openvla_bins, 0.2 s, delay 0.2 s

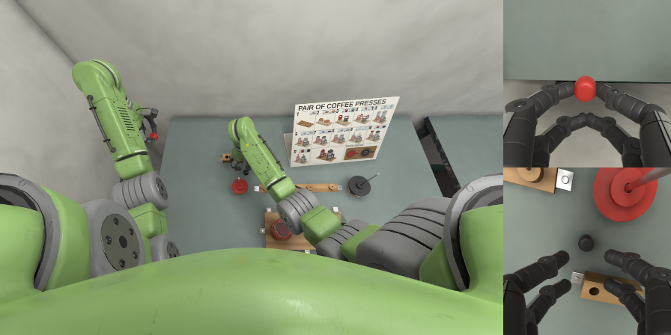R -32 -18 866, 0 41 91, -96 24 -11, 37, tips 18 -26 146, 18 27 146, -18 27 146, -18 -27 146. L -375 -115 706, -1 41 91, 0 91 -41, 17, tips 18 14 146, 18 -19 147, -18 -5 142, -18 4 142. Base. Head 0 66. Camera 859, 0 -40 -91

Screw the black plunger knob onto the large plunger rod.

128 134 143 128 128 128 75 128 128 128 128 128 128 128 128 128 128 128 128 128 128 128 128 128 128 5 128 128 128 128 128 128 128 128 128 128 128 128 128 128 128 128 128
